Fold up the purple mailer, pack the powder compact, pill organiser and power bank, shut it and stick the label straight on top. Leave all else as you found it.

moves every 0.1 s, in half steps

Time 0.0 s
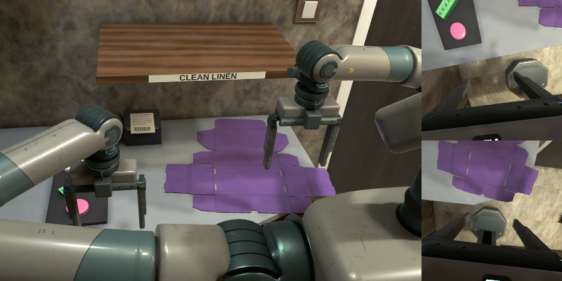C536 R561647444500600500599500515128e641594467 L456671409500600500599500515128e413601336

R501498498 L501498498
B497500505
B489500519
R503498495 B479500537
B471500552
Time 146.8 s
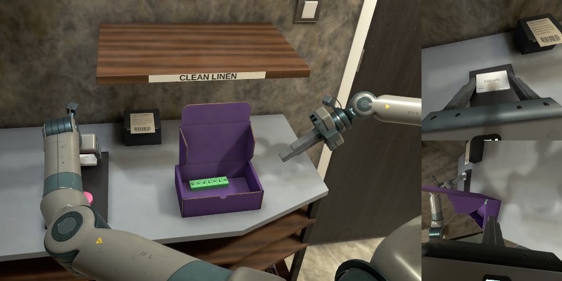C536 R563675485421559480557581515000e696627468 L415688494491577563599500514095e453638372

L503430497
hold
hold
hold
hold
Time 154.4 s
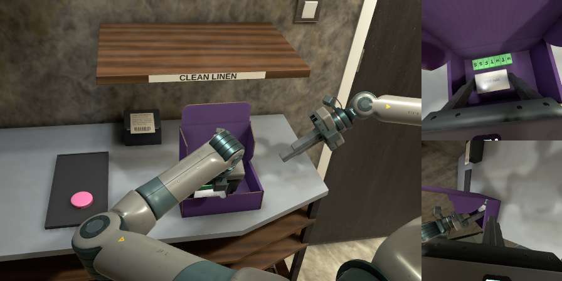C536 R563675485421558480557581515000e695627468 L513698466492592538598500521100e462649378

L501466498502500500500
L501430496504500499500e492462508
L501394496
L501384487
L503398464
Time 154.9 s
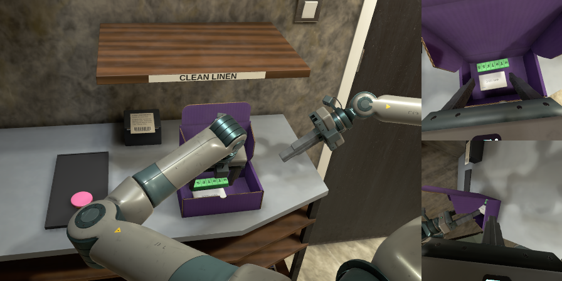C536 R563675485421558480557581515000e695627468 L513683466492591540598500521100e460641380

L495422439
L459454434
L416476445
L386490458
L374496466
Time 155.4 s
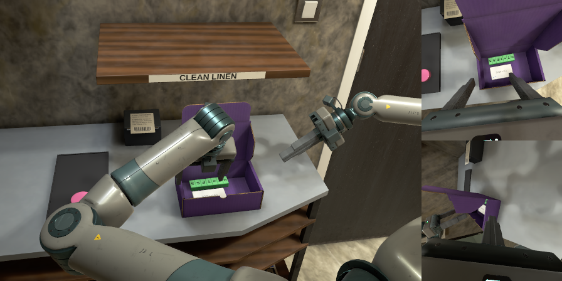C536 R563675485421558480556581515000e695627468 L502672454492591540598500521100e451636369

L372496468e451482403
L373496470500500502497e458484407
L372500476500500502500
L372508485500500500493
L371516497
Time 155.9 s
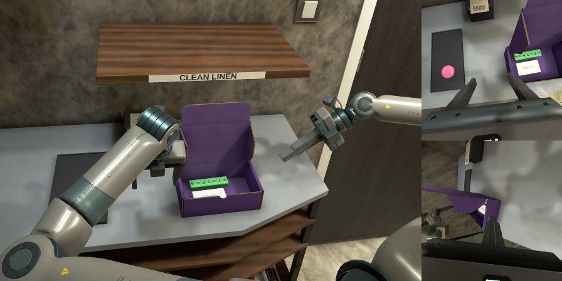C536 R563675485421558480557581515000e695627468 L473672449492591540598500520092e442633348

L371522505500500502495
L375528511
L375528513500500502495
L375526513
L375526513500500502496
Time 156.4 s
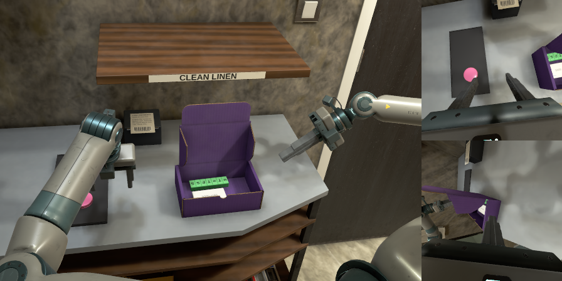C536 R563675485421559480557581515000e695627468 L445678451493592539598500520082e441634342

L385526510
L400524511e503498512
L435514506e502498510
L470504503
hold
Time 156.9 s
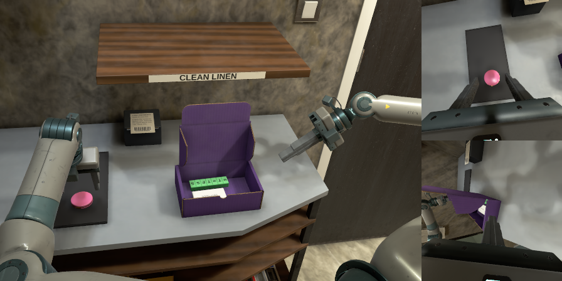C536 R563675485422559480557581515000e695627468 L426683453492592540598500519078e441634343

hold
hold
hold
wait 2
L504498499
hold
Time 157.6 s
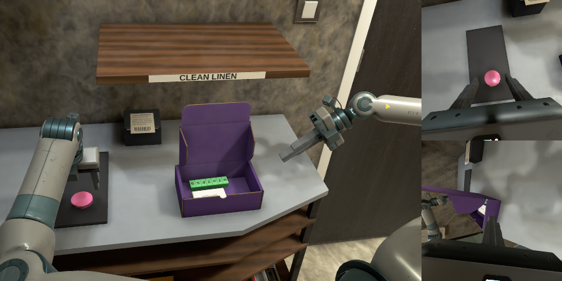C536 R563675485421559480557581515000e695627468 L426683454492591540598500520078e441634343

hold
hold
L500524508
L500550516
L500566516
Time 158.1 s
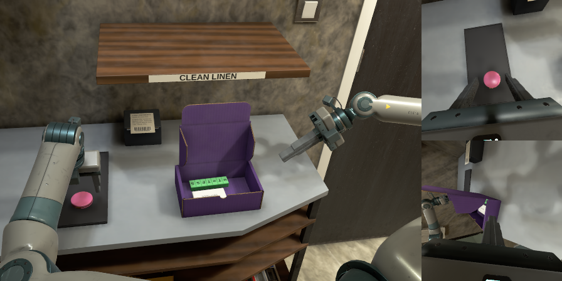C536 R563675484421559480557581515000e695627468 L426688455492592539598500520078e442636344

L500560510
L499540502
L502522500
L501508498
hold
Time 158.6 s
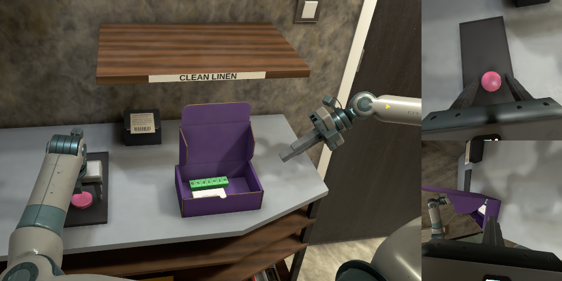C536 R563675484421559480557581515000e695627468 L425696456492591540598500520078e443640345

hold
L502498500500500500497
hold
L502496500500500500497
hold
